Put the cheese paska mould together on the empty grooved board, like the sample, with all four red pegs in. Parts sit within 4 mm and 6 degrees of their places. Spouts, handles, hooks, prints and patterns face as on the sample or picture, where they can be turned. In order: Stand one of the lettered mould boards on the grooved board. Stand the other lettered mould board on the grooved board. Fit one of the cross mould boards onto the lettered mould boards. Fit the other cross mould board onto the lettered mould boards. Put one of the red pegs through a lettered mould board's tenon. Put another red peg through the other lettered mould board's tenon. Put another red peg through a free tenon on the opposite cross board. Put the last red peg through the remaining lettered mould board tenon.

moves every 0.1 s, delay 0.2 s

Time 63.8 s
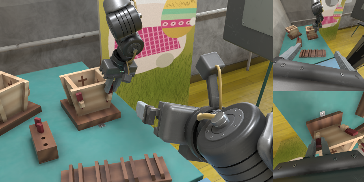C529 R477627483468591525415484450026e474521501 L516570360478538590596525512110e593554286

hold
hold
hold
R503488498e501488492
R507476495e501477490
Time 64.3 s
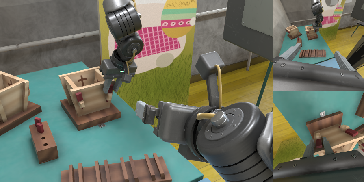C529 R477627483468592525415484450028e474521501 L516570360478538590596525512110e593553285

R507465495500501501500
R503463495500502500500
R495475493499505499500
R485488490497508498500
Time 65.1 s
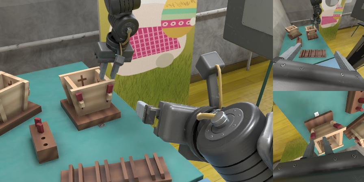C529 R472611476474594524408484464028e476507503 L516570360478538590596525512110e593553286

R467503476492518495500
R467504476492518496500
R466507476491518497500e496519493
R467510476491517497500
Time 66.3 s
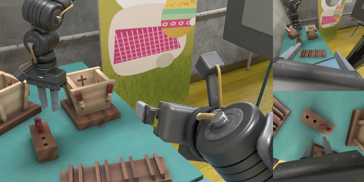C529 R430625446496600496409498541028e473530486 L516570360478538590596525512110e593553286

R491506493498505501500
hold
hold
hold
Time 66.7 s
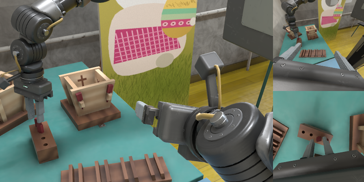C529 R424629442495599491414500552028e473534481 L516570360478538590596525512110e593553286

hold
R500510499500499500500
R500520498500498500500
R500524499500498500500
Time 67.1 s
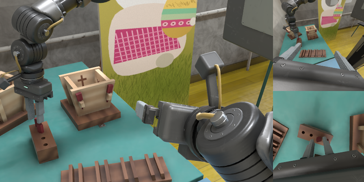C529 R424629442495599491414500551028e473534481 L516570360478538590596525512110e593553286

R500520500
R500512500
hold
hold
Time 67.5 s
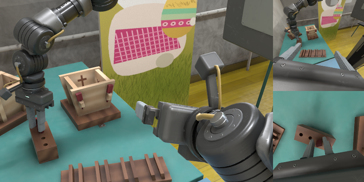C529 R423639441495599491413500550028e474541478 L516570360478538590596525512110e593553286

R500499500500500500472
hold
hold
hold
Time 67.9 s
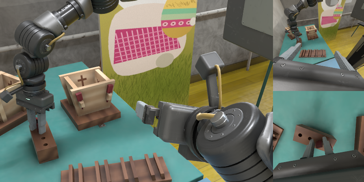C529 R424639441495599491413500550018e474541477 L516570360478538590596525512110e593553286

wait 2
R500488500
R500475500
R500461501
R501455501
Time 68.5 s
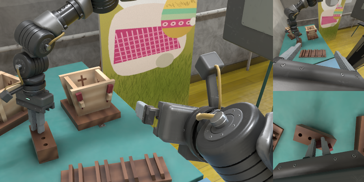C529 R424638441495599491413500549018e474540478 L516570360478538590596525512110e593553286

R501458502500501499500
R501468504500503499500
R500482508501507499500
R500490513501512500500
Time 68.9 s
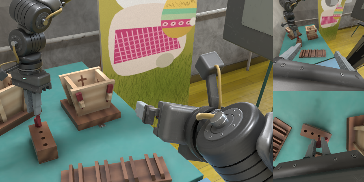C529 R424619442495599491414500550018e473526484 L516570360478538590596525512110e593553286

R500494518502516500500
R501494521502518499500
R501494522502519499500
R501493522502519499500
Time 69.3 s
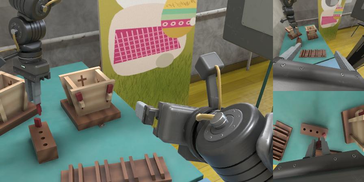C529 R424615446494600493422500563018e473525488 L516570360478538590596525512110e593553286

R501493521503519499500
R501493521503519499500
R501494521502519500500
R501494522502519500500
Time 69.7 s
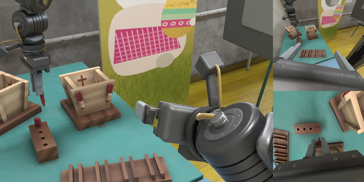C529 R424612457494600499445498584018e473523495 L516570360478538590596525512110e593553286

R501494522502519499500e501491511
R501493522502519499500e502487508
R502493522503519499500
R502494521503519499500
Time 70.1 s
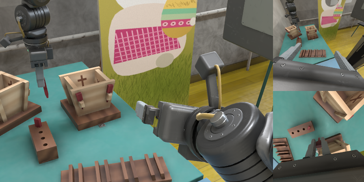C529 R424609466495600503470496595018e473520500 L516570360478538590596525512110e593553286

R501492520502519499500e501493506
R501494521501519499500e502492509
R502493522501519499500
R503494522501519498500
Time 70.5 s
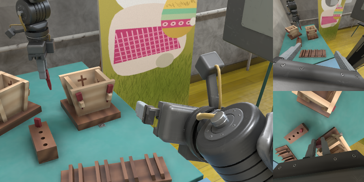C529 R425607473497600507494493600018e474519502 L516570360478538590596525512110e593554285

R502493521502519498500e501494503
R501494521501519498500e501494503
R502493520501519498500e501496504
R502493521501519498500e502495506
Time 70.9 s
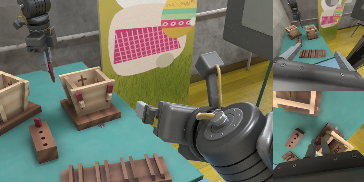C529 R426604483502600509525491596018e475516506 L516570360478538590596525512110e593553286

R502493521501519498500e501495503
R502494520501519498500
R502493520501519498500
R502493520500519497500e501496502
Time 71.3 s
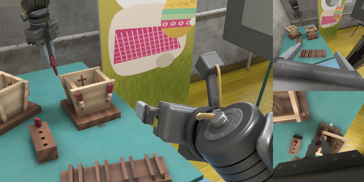C529 R426601492508599509550489586018e475514508 L516570360478538590596525512110e593554286

R502493521500519497500
R502494520501519498500
R502496519501518498500
R501498517501516498500e501499502
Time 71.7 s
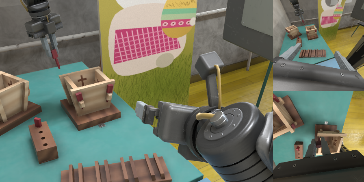C529 R427598501513599506572486568018e476514510 L516570360478538590596525512110e593553286

R501507513501512499500
R501518508501508499500
R502532502
R503540497500501500500
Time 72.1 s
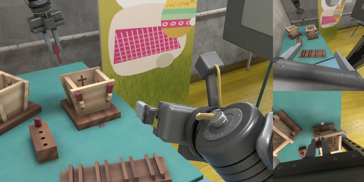C529 R428599507516599504584484552018e476516510 L516570360478538590596525512110e593554286

R507534492
R508522489
R506510492
hold
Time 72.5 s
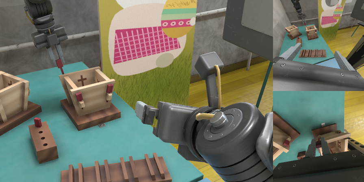C529 R429614505517598504585483550018e475523512 L516570360478538590596525512110e593554285

R501500499
hold
hold
R501500499499501500500
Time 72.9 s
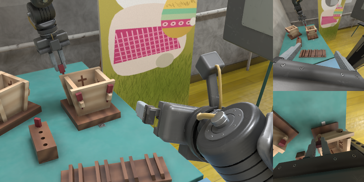C529 R431615504517599504585484550018e476524512 L516570360478538590596525512110e593554286

R502501497
R503503497500501500500
R503505498
R503509499
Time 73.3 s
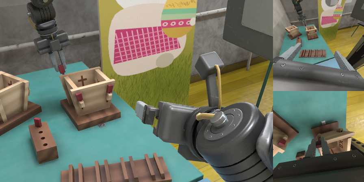C529 R431616503517599503585484549018e476524513 L516570360478538590596525512110e593554286

R503512499
R502511499
hold
hold
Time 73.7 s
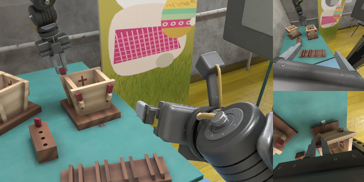C529 R432618503516599503586484549018e476525513 L516570360478538590596525512110e593553286

hold
R504515499
R506521498
R507526498
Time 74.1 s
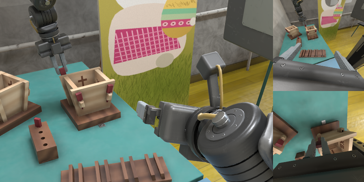C529 R432618502516599503586484549018e476526513 L516570360478538590596525512110e593554286

R507530498
R507533498
R508533497
R506526498
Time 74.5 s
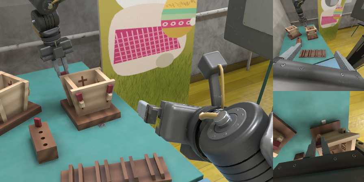C529 R433623502516599503586485549018e476529514 L516570360478538590596526512110e593554286

hold
R504516499
hold
R504515499
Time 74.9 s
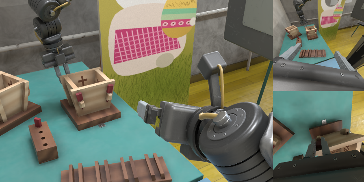C529 R434627501516599503586484549018e476531514 L517570360478538590596526512110e593554286

R502508500
R500502501500500499510
R499501501
R500500501
hold
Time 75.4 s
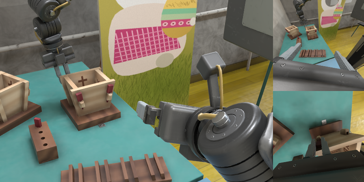C529 R434627501517599503586484549018e476531514 L516570360478538590596525512110e593554285

hold
hold
hold
R496489502
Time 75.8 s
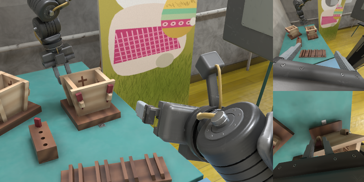C529 R434627502517599503586484549028e476531514 L516569360478538590596525512110e593553285

R494477504500500501500
R494466503
R496465500500502501500
R496475490500505501500
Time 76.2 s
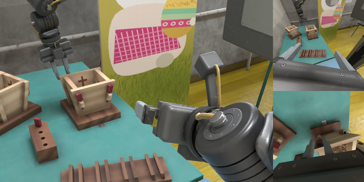C529 R432621503516599503586484549028e476528514 L516570360478538590596525512110e593553285

R496489481499509501500
R494499470499513502500
R493503464499517503500e497501486
R493504460499519503500
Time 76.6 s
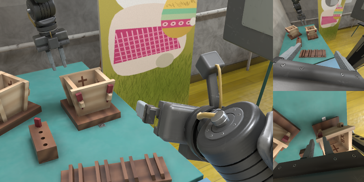C529 R430612496514599500591487538028e476523513 L516570360478538590596525512110e593554286

R493505459498520503500
R492510459498520504500
R491514460499519504500
R491518460499519504500
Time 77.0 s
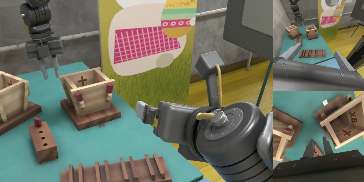C529 R427615479509600495599492511028e474525506 L516570360478538590596525512110e593553286

R491521460499519504500
R492523461500519503500
R493524463500518503500
R494521471500514503500
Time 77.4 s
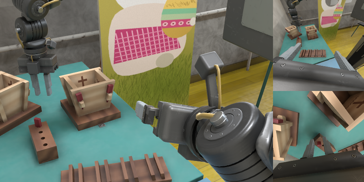C529 R423623462502600493599497484028e473533494 L516570360478538590596525512110e593553286

R495515480500510503500
R497507490
hold
hold
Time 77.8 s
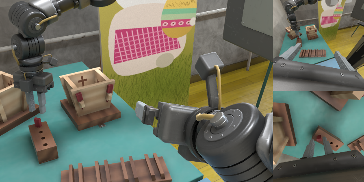C529 R421630453498600494595500469028e473539485 L516570360478538590596525512110e593553286

hold
R500505499499502500500
R500510499499504500500
R500514499500504500500
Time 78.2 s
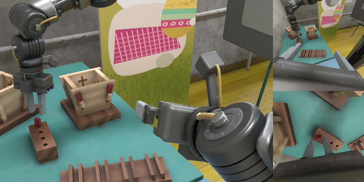C529 R421630453497600493595500468028e473539485 L516570360478538590596525512110e593553286

R500516499500503500500
R501517500
R500514500500501500500
R500508500
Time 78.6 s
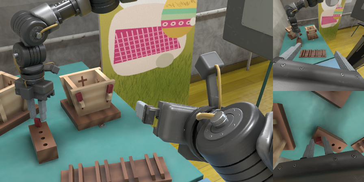C529 R421637453497600493593500463028e474544483 L516570360478538590596525512110e593553286

hold
hold
R500499500500500500472
hold
R500500500
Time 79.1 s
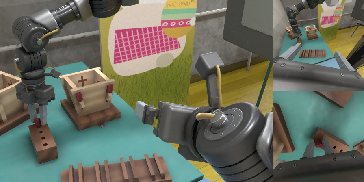C529 R421639453497600493593500463028e475546482 L516570360478538590596525512110e593553286

hold
hold
hold
R500488500
R501475501
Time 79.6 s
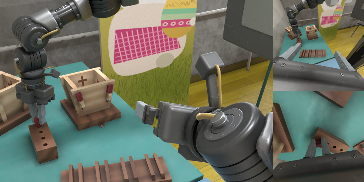C529 R421639452497600493593500463018e475546481 L516570360478538590596525512110e593553286

R502462503500499500500
R505457509500497501500
R510458520499492502500e499467547
R516463532498488502500
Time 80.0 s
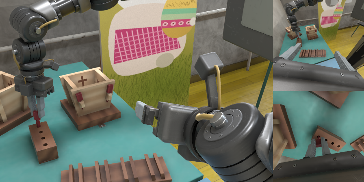C529 R422628453497600493593500464018e473536490 L516570360478538590596525512110e593553286

R520466540498486502500
R520467542498485502500
R521470542497484502500
R522473544497483502500
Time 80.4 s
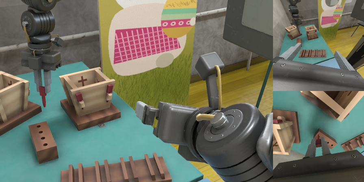C529 R428612467494599490598504480018e476525515 L516570360478538590596525512110e593553286

R523479546497482503500
R524485548497482503500
R526491550497482502500
R525496550497482502500
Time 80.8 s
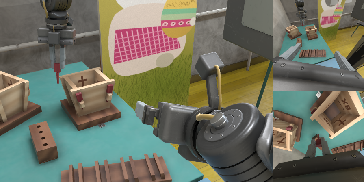C529 R437602485493599485600508505018e487522540 L516570360478538590596525512110e593553286

R525499549496481502500
R525501548496481502500
R524505546496483502500
R521511540497485502500
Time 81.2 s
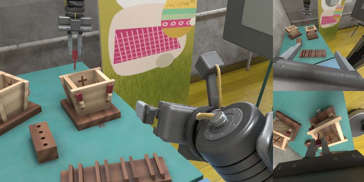C529 R448600506494597478594512530018e502524558 L516570360478538590596525512110e593553286

R517523528498488501500
R512532515499492501500
R509531501
R507522492500499500500
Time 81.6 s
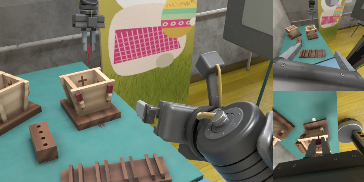C529 R456607520497596473586516548018e511528566 L516570360478538590596525512110e593553286

R505512491
hold
hold
hold
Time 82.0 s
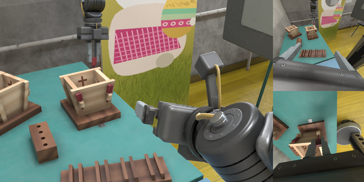C529 R459615518498596473585516550018e511529566 L516570360478538590596525512110e593553286

hold
R500500498
R500501496500499500500
R500503496
R500505497
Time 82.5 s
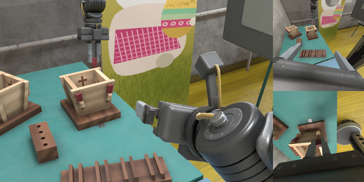C529 R459615518498596473585516550018e511529565 L516570360478538590596525512110e593553286

R500509497
R500512497
R499510498
hold
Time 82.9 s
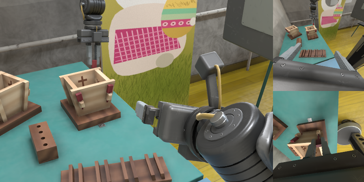C529 R459617517498596473585516550018e510529565 L516570360478538590596525512110e593553286

hold
hold
R500513497
R500519495
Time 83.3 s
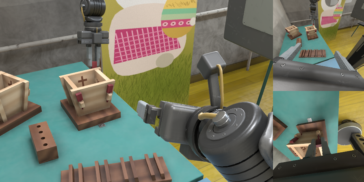C529 R459618516498596472585516550018e509530564 L516570360478538590596526512110e593553286

R499523494e493501494
R499525494
R499525494
R499524494
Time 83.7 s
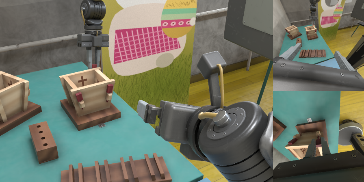C529 R458622515497596472585517550018e508530563 L516569360478538590596526512110e593553286

R500518495
hold
R500512497
hold
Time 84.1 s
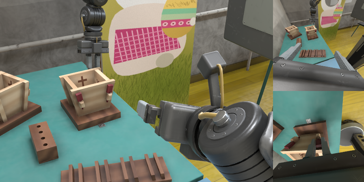C529 R458626514497596472585517550018e506531562 L517569360478538590596526512110e593553286

hold
R500514496
R500516495
R500517495
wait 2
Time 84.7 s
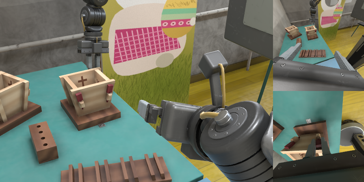C529 R458626514497596472585517550018e506531562 L517569360478538590596526512110e593553286

R500508498
R500501500500499500510
R500500500
hold
hold
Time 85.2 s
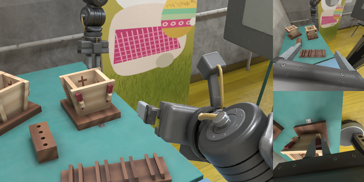C529 R458627514498596472585517550020e507531562 L516570360478538590596525512110e593553285

R501499501 L501500500
hold
R500500501
hold
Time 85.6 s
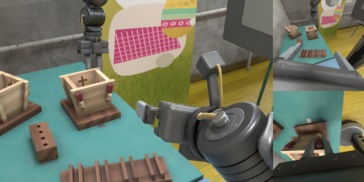C529 R458626514497596472585517550028e507531562 L516570360478538590596525512110e593553286

R500500499
R500499499
R500492501500501500500
R501484503
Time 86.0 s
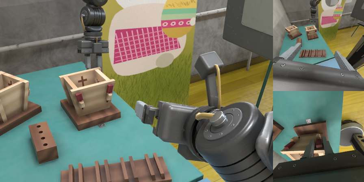C529 R458626514497596472585517550028e507531562 L516570360478538590596525512110e593553286

R501484504502501500500
R501488503503501501500
R500493502505501501500
R499496501505500502500
